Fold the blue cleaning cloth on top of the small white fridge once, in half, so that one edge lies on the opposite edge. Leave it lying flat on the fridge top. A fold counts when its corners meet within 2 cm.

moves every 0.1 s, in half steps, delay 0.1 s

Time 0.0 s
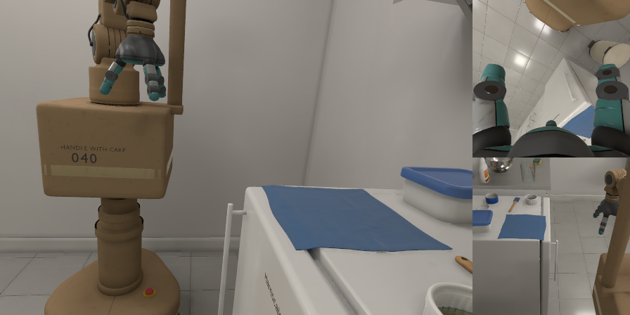C515 R444508414500600500599500515133t500420620i570540620m430540620e400387478

hold
R525500488498494498500t500504500i497498500m503498500
R564504471496482494500t500507500i494496500m506496500
R589506459495476490500t500510500i491495500m509495500
R597506454493476491500t500511499i491495499m509495499
R595504456493476491500t500511499i491495499m509495499
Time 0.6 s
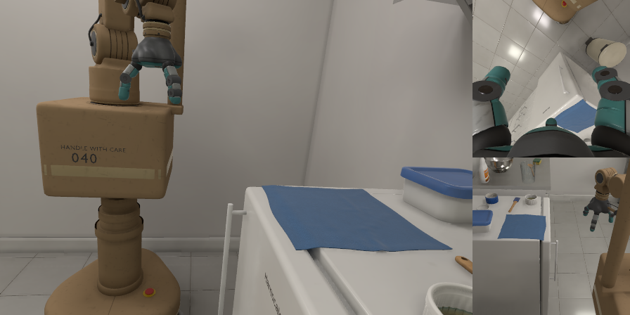C515 R458509407505600497596496528123t500428620i562536620m438536620e406388471

R595504456493474489500t500511499i491495499m509495499
R595506456493474489500t500510500i491495500m509495500
R595506456493474491500t500505501i495497501m505497501
R595504456493476491500t500513500i485491499m515491499
R593504456493476489500t500502500i498499500m502499500
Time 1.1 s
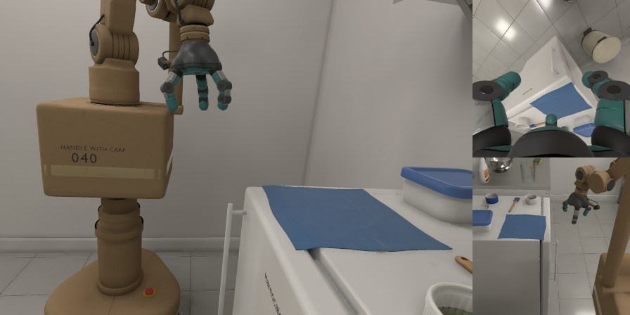C515 R484510395514599494586491551097t500442620i551529620m449529620e420392457

R593504456493474489500t500506499i493496499m507496499
R595504454493474491500t500497500i504502500m496502500
R595506454493476491500
R595506456493476489500
R595504456493474489500
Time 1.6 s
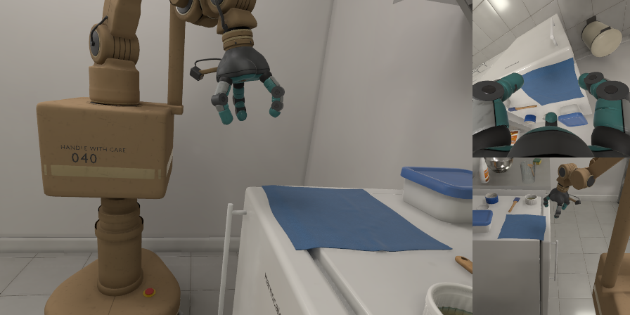C515 R510512383525597493571487570089t500445620i547527620m453527620e434399446

R595504454493474489500
R595506454493476489500
R593504456493476489500
R593504456493474491500
R595504454493474491500
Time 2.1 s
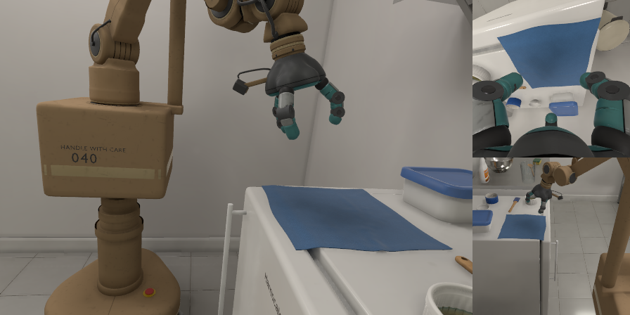C515 R536514371535594494551486585091t500444620i549528620m451528620e447411437

R595506454493476489500
R593504456493476489500
R568502467493482491500
R531500483
hold
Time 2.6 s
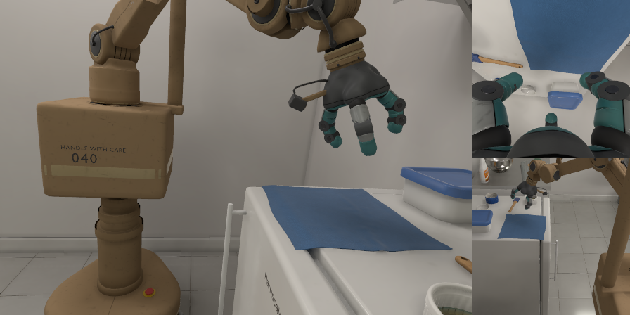C515 R558515361543590497532488594091t500444620i549528620m451528620e458428428

hold
hold
R500504500
R498516500e500518500
R498534500e500536500
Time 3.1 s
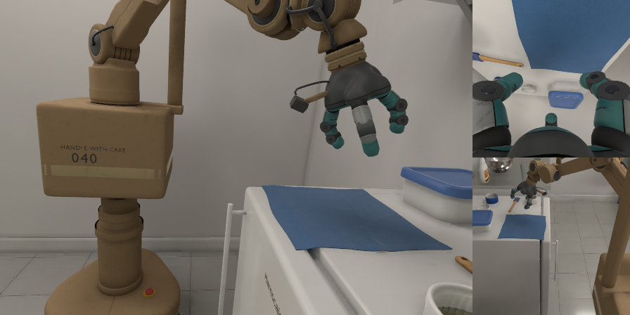C515 R558515361543590497532488594091t500444620i549528620m451528620e459428428

R500546500e500546500
R500550500e502548498
R500552502e502548498
R500546500e502544498
R498536500e500540500
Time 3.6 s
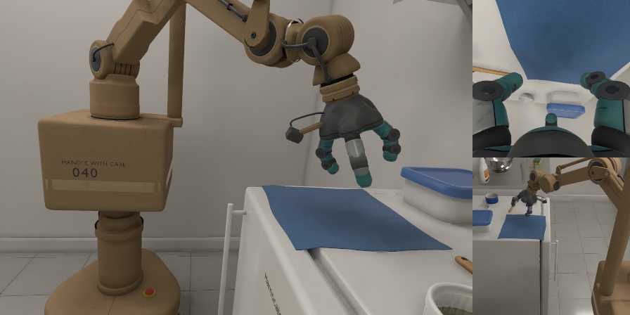C515 R558529361543590497532488594091t500444620i549528620m451528620e459440428

R498530500e498538502
R500520500e498530502
hold
hold
hold
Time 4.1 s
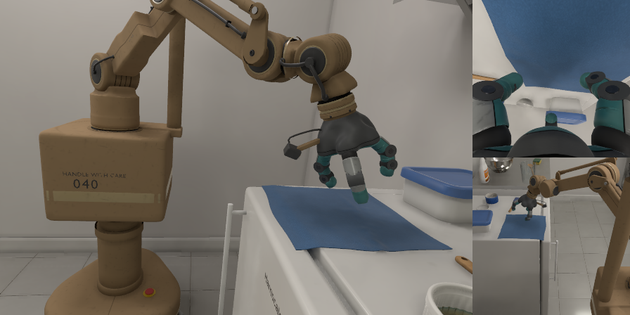C515 R558535361543590497532488594091t500444620i549528620m451528620e459448428

hold
hold
R498520498
R500540494
R501550490
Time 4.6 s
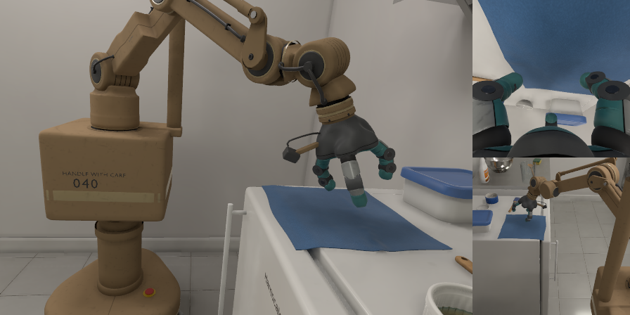C515 R558538361543590497532488594091t500444620i549528620m451528620e459449428

R499546490
R498534494
R496520498
R486510499
R473508494
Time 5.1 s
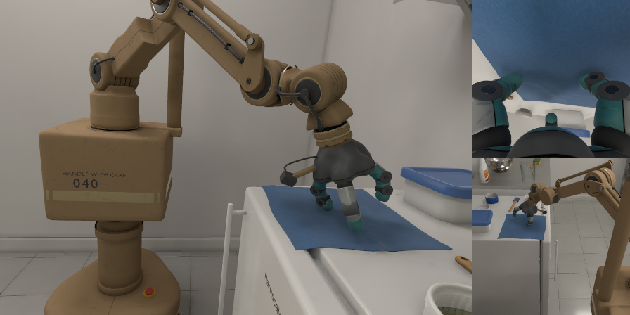C515 R558547359543590497532488594090t500444620i547527619m451528620e461455425

R465506493i504502501
R465504493498498500500i506503501
R465504495i507504501
R465504493i508505501
R463504493i509505501
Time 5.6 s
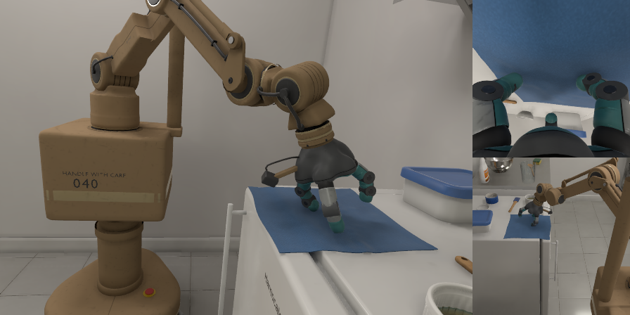C515 R549547358543590498532487594088t500444620i544526619m451528620e458451424

R467502495i510506501
R480490496i511506501
R486480499500500498500i511506501
R461482509503500492500i506503500
R427488516507498483500i498499500
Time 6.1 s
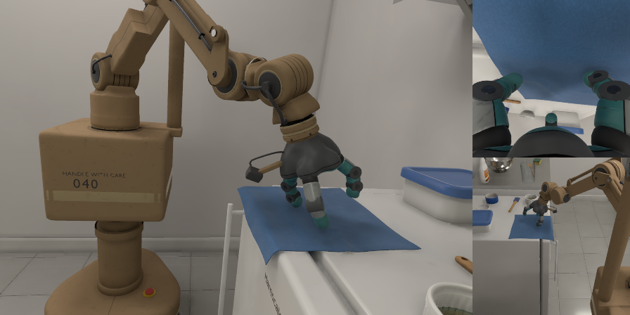C515 R542545357544590498531486594095t500444620i554531620m451528620e454447424

R411492519511498481500i495497499
R411496519513498481500
R413498519512498479500
R413504519512498479500
R429524516509498481500
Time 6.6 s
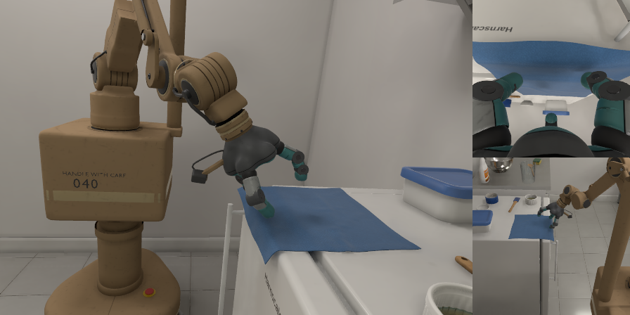C515 R519543362560579507526472592092t500444620i550529619m451528620e441437424

R451546510507500485500
R474562504505500490500
R494566500503498492500
R512552501
R524532504500500498500
